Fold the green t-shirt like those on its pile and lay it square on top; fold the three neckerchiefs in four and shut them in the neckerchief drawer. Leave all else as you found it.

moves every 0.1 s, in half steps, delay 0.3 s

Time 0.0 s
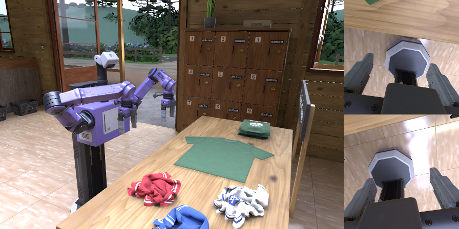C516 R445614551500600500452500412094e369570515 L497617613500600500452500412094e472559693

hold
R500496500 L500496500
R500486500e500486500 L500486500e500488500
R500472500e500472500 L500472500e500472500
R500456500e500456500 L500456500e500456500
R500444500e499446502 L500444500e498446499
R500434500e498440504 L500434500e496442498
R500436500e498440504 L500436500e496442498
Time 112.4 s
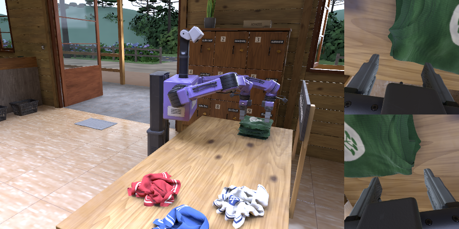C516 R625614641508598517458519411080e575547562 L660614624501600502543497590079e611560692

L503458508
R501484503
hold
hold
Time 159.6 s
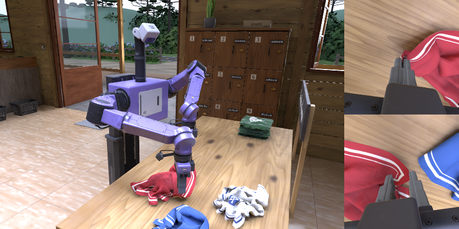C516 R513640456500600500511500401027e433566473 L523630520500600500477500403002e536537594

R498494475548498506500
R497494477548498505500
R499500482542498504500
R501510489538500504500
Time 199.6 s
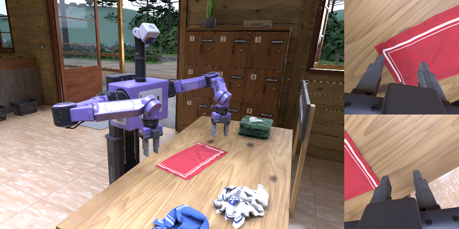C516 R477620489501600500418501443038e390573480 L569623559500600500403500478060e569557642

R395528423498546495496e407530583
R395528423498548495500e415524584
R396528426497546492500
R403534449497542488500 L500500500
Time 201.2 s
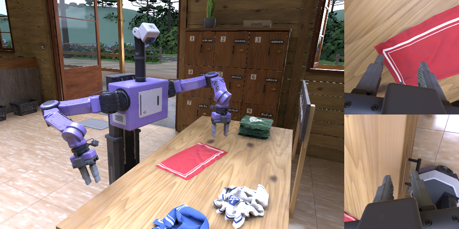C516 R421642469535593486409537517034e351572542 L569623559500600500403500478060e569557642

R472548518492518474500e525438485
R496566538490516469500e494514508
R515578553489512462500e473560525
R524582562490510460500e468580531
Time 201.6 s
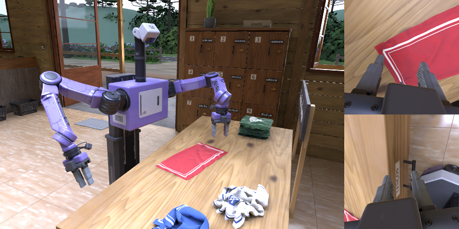C516 R415646470542589482414545524034e357548538 L569623559500600500403500478060e569557642

R526582563490510460500e472592533
R528584564490510460500e476592529
R528582564488510459500e482598529
R523574559488508464500e490590517
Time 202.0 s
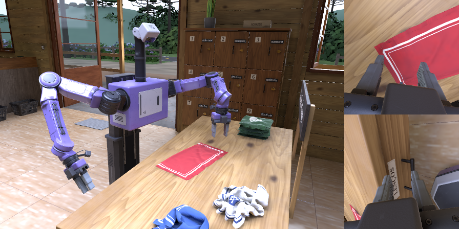C516 R416659478558576472429564528034e353557541 L569623559500600500403500478060e569557642

R517550541491506476500
hold
R504508506
hold
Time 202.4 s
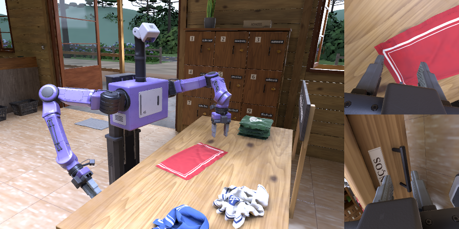C516 R420672488572560465446580526034e351571546 L569623559500600500403500478060e569557642

hold
R511508496e501510483
R522518490e499520473
R533524486e501528463
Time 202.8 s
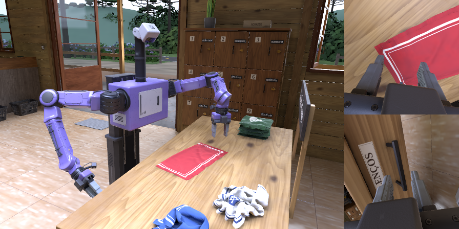C516 R421674489573557463449582526034e351572546 L569623559500600500403500478060e569557642

R536526484e502530461
R536526484e504536467
R536526484e505540476
R535526481e506542478
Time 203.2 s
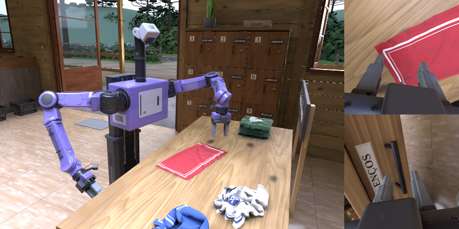C516 R423676488573557463449582526034e351575542 L569623559500600500403500478060e569557642

R534524483e506540483
R526518488e506532487
Re503516495
hold
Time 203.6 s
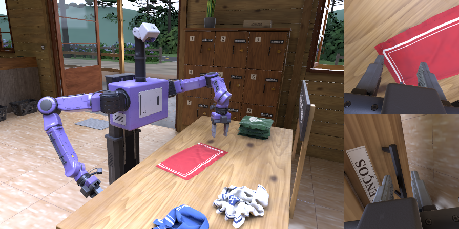C516 R429680485573557463449582526034e352581538 L569623559500600500403500478060e569557642

hold
hold
R500500500500500500467
hold
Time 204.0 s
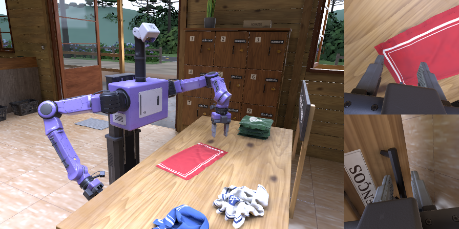C516 R432683483573557463449582526034e352585536 L569623559500600500403500478060e569557642

hold
hold
hold
hold
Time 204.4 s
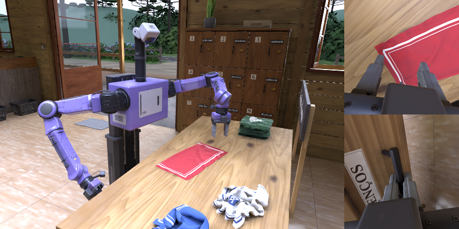C516 R433682483573557463449582525012e352585536 L569623559500600500403500478060e569557642

R494502504
R491502505
R486502507
R482502510
R474502512
R466502517
R458502520
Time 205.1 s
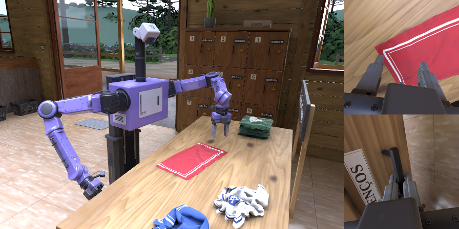C516 R433682483573557463449582525012e352585536 L569623559500600500403500478060e569557642

R452502522
R446502526 L497498501
R438502529e496464509
R435502532e499464497
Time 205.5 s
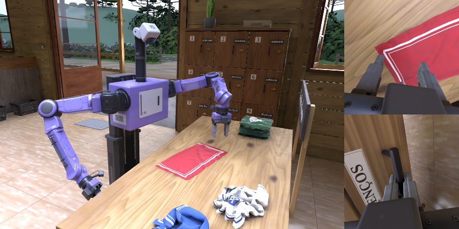C516 R430682485574557463449582525012e352583538 L570623559500600500403500477060e569557642

R431504534e499460493
R430504534e498460490
R430504534e501460489
R429504535e502466486
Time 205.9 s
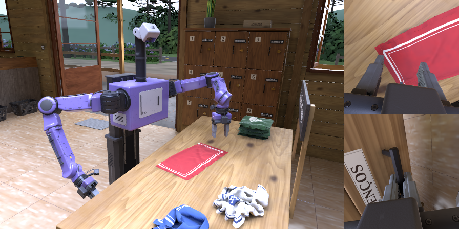C516 R422682489574556463450583525012e351578538 L570623558500600500403500478060e569557642

R430504534e503468484
R429504535e504470482
R429504535e505472480
R430504534e505474474
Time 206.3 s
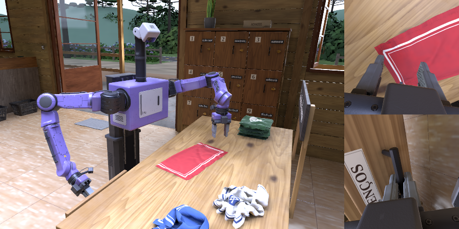C516 R415682492574556463450583525012e352574537 L570623558500600500403500478060e569557642

R429504535e506478478
R430504534e504482482
R427504535e502486496
R429504535e500488504
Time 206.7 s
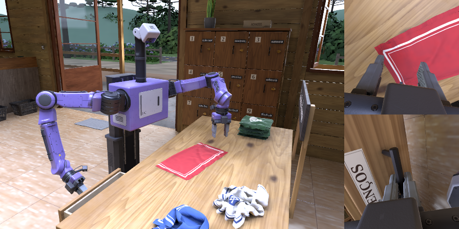C516 R404682497574556463450583525012e352569533 L570623558500600500403500478060e569557642

R431504534e501492498 L497498503
R446504526
R463504518
hold
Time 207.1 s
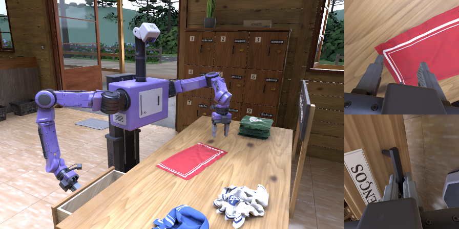C516 R397682501574556463450583525012e352568532 L570623558500600500403500478060e569557642

hold
hold
R481504509
R478504510
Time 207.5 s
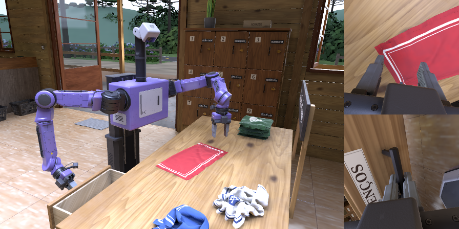C516 R392682504574556463450583525012e353568532 L570623559500600500403500478060e569557642

R475504511
R475504511
hold
hold
hold
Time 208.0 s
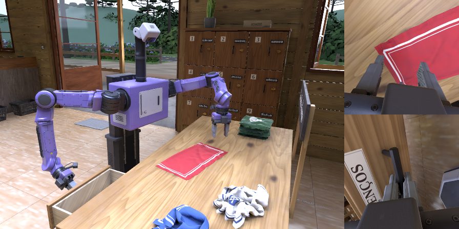C516 R391682504574556463450583525012e353568532 L570623559500600500403500478060e569557642

hold
R475504511
R469504514
R461504517
R460504519e502496496
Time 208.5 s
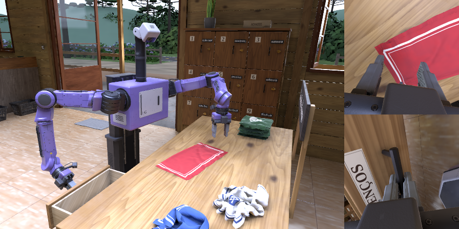C516 R391682505574556463450583525012e353568532 L570623559500600500403500478060e569557642

R458504520e502498490
R459504518e503500484
R460504519
R460504519
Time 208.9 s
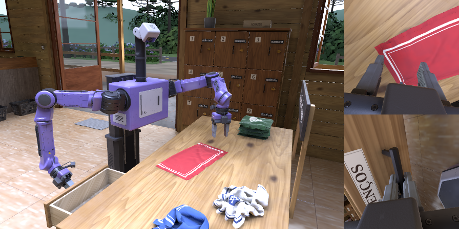C516 R387682506574556463450583525012e352568533 L570623559500600500403500478060e569557642

R459504518
R458504520
R458504520
R460504519
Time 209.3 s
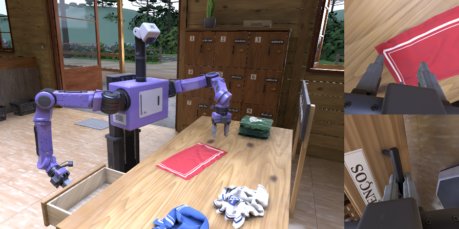C516 R383682508574556463450583525012e353568531 L570623559500600500403500478060e569557642

R467504515
hold
hold
hold
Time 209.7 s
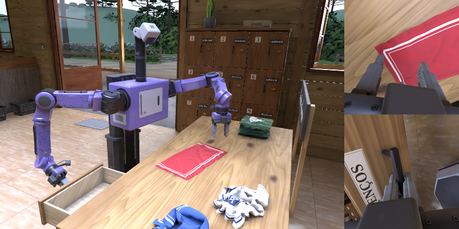C516 R379682510574556463450583525012e352569532 L570623559500600500403500478060e569557642

hold
R477504511
R469504514
R463504518
R460504519
R460504519
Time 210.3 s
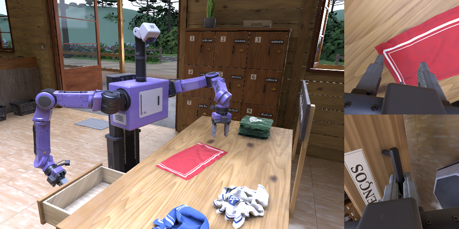C516 R378682511574556463450583525012e352569533 L570623559500600500403500478060e569557642

R460504519e501504494
R460504519e501506494
R461504517e502504492
R467504515e501504494
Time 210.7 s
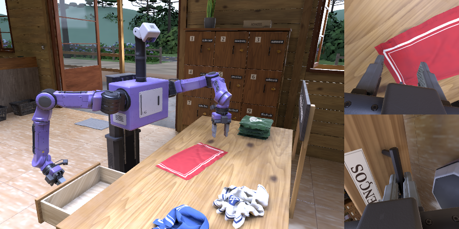C516 R374682513574556463450583525012e352570534 L570623559500600500403500478060e569557642

Re500504496
hold
hold
R486504507
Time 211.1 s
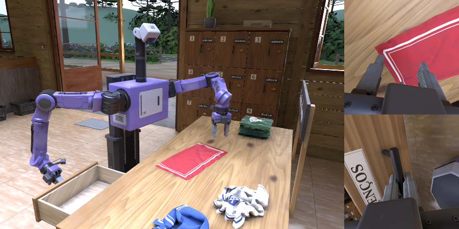C516 R371682514574556463450583525012e352571533 L570623559500600500403500478060e569557642

hold
R481504507
R475504511
R467504514
R464504516
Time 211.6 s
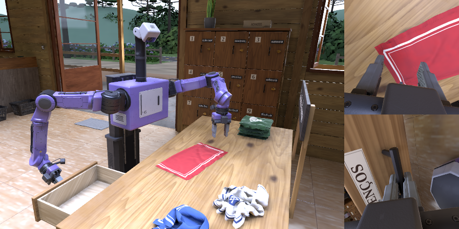C516 R370682515574556463450583525012e352571532 L570623559500600500403500478060e569557642

R461504517
R461504517
R461504517
R461504517e498510504
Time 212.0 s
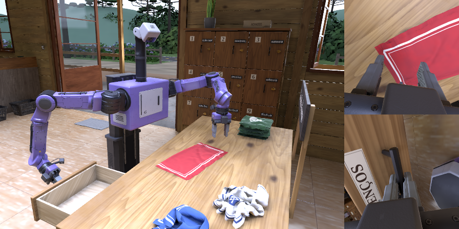C516 R368682516574556463450583525012e352571533 L570623559500600500403500478060e569557642

R467504515e501504498
R473504512
hold
hold
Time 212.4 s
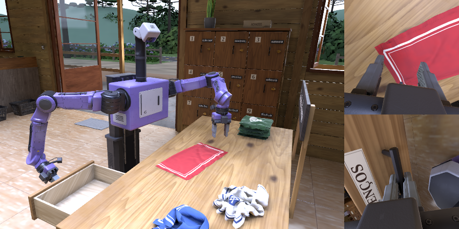C516 R365682517574556463450583525012e352573535 L570623559500600500403500478060e569557642

hold
R475504511
R467504515
R460504519
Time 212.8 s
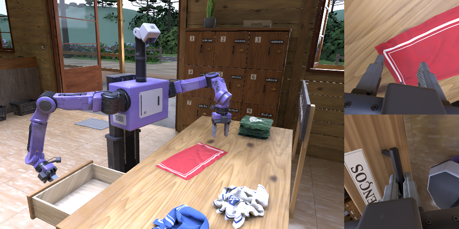C516 R363682518574556463450583525012e352573534 L570623559500600500403500478060e569557642

R460504519e497510505
R467504515
hold
hold
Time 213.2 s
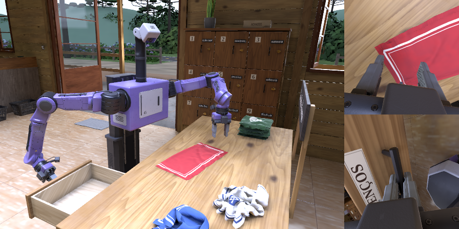C516 R361682520574556463450583525012e352574535 L570623559500600500403500478060e569557642

hold
hold
R475504511
R467504515
R458504520
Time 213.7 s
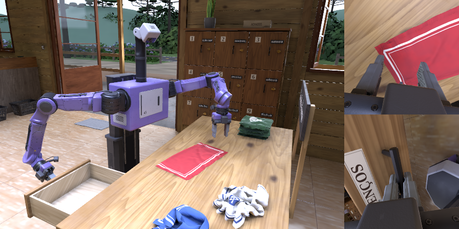C516 R359682520574556463450583525012e352575535 L570623559500600500403500478060e569557642

R450504523e498516508
R450504523
R450506523 L489494499
L487492499
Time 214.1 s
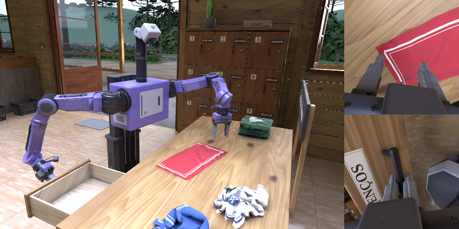C516 R359682520575555463451583525012e352576536 L570623559500600500403500477060e569557642

R452508522
hold
R491504500501500498500 B500500500
hold
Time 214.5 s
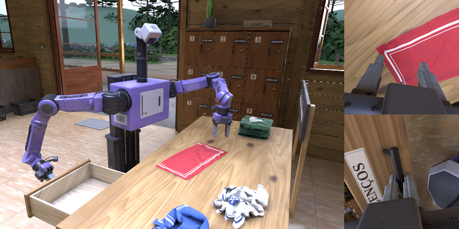C516 R358681521575554462452584524012e352577536 L571624558499600500403499477060e569557642

L488492501
hold
R490506502 L500500500
R490506502501500503521
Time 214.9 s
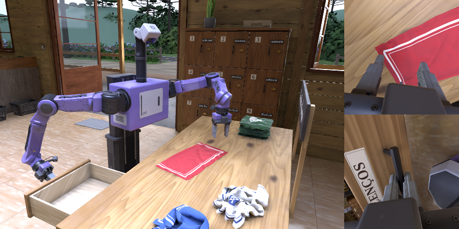C516 R358681521577552462453585523012e352577536 L569623558500600500403500478060e569557641

R491506500503500508500 L497498503
R494506499506500511500
R489496504507500514500
R477482511
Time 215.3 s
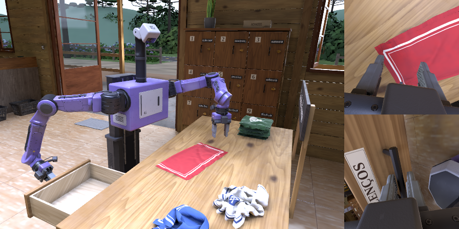C516 R357682521576553462452585524032e352577536 L569623559500600500403500478060e569557642

R460468521
R445456528 L498500499
R443446514501500503500 L497498497
R455436488503500508500
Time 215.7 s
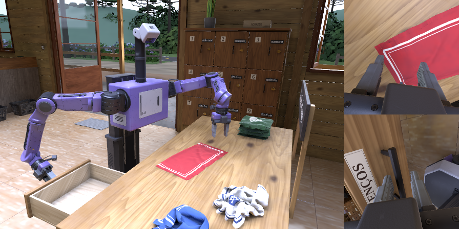C516 R355681522573559464448581526032e352574534 L569623559500600500403500477060e569557642

R466430464504500515500
R472426450505498518500
R474426446505498518500
R474428446504496515500
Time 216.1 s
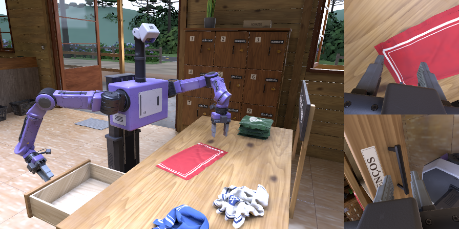C516 R347672523571561465445579527032e352569535 L569623559500600500403500477060e569557642

R482444459503498512500e526450457 L499500502
R490466473
hold
hold
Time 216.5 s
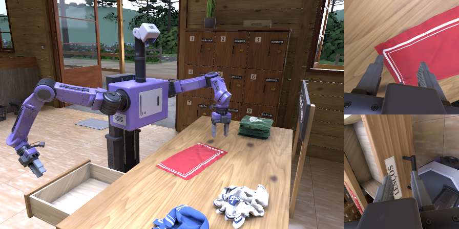C516 R342660514565569468437572528032e356556526 L569623558500600500403500477060e569557642

hold
hold
R516490465501498507503
R534482432504496515500
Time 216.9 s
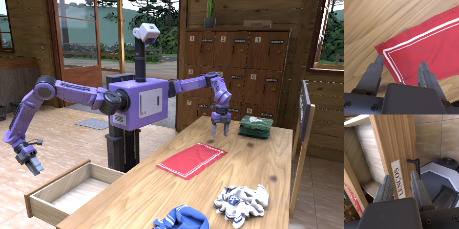C516 R341657512563571468435571529032e359553522 L569623559500600500403500477060e569557642

R551476404505494522500
R558474397506492525500
R559474395506492525500
R557472394504492524505
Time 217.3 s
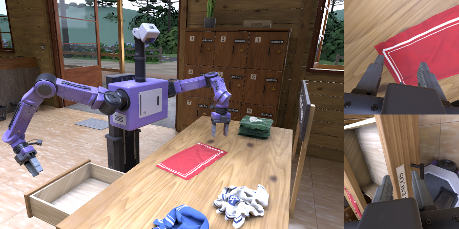C516 R345655504559575470431566529035e364547516 L569623559500600500403500477060e569557642

R557470394504492524500
R559470395504492524500e572446467
R573476408505490522500e575448471
R591482427506490520504e575452475
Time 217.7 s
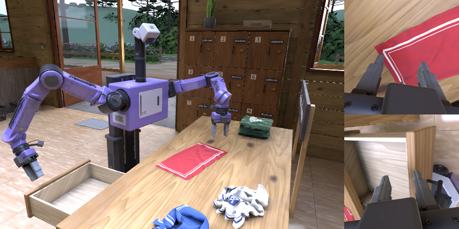C516 R353651489550583475422556528040e372538509 L569623559500600500403500477060e569557642

R602486441504490520500e576452484
R607486448504488520500e578456488
R608488451502488519500e580460488
R608488453504488520504
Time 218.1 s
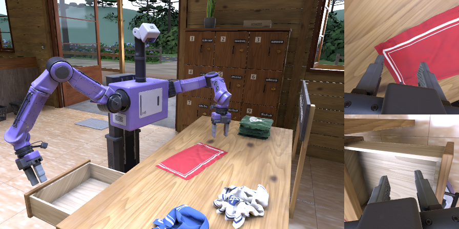C516 R367647473539590481413543525044e387528504 L569623559500600500403500477060e569557642

R599490457503488517500
R588490461504490515500
R582492465505490513500e517480516
R586490462504490515500e476484533
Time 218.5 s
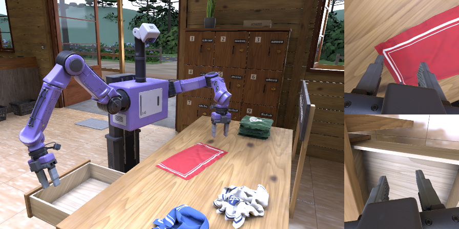C516 R384645465530594485408533520048e400522502 L569623559500600500403500477060e569557642

R592488458502490514504e458488538
R597482472500486515500e451494539
R599478490500482513500e451498539
R602476507500480513500e455498535
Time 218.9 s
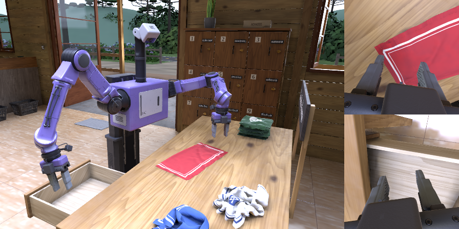C516 R396644460524597490405525516052e402519503 L569623559500600500403500477060e569557642

R604474517500478513504e471500524
R609474521500476513500e491498511
R611474522500476513500e507496499
R613474523501476512500e518496490
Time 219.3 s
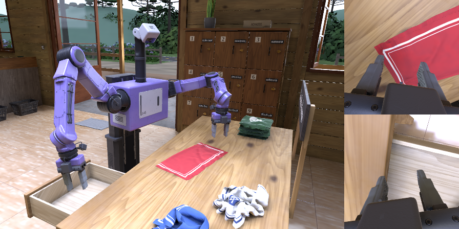C516 R412641458518598493402518507056e395518509 L569623559500600500403500477060e569557642

R613474523501476512504e517502482
R614474524501476512500e512512475
R612474525503476512503e501524465 L500500500500500500503
R602478536505474509500e443572447 L499500497500496500500
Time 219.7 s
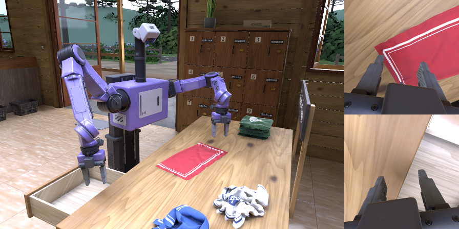C516 R430637461511599495401511494060e396518510 L569623559500600500403500477060e569557642

R589482545504474506500e394632434 L497500492500492500500
R581484555501472503500e384680422 L494502489500488500500
R580486561498470504500e418702416 L491502485500486500500
R586484566498468504505e468704412 L494502484500486500503
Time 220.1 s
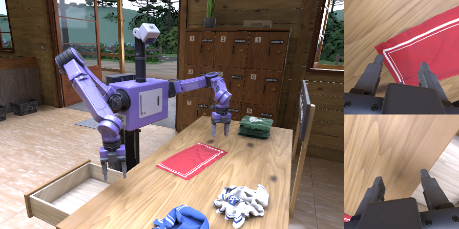C516 R450633467504600500403504478063e390527502 L569623558500600500403500476063e568557641

R592484573497466505500e515698414 L496504485500484500500
R593484576498466504503 L498504486500484500500
R590484577500466504500e585674429 L494504484500484500500
R589484578500464504503e609644440 L494502484500484500504
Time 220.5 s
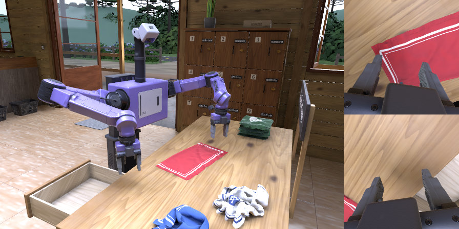C516 R463630478503600500408503462068e380558489 L568623556500600500405500468066e568556639

R591484579500464504500e625608449 L494502484500482500500
R589486585500464504503e631562459 L492504483500482500503
R579492596498472504500e621534467 L488508479500480500500
R565500607499480502500e614520477 L482512472501478503503
